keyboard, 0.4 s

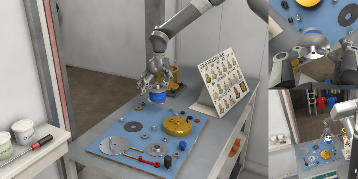R 98 558 1249, -4 99 14, -96 0 -29, 19, tips 0 -22 158, 30 94 176, 0 20 160, -30 94 176. Base. Camera 1522, -2 41 91, 100 4 0

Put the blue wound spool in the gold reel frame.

> d36 r48 w57 q1 x15
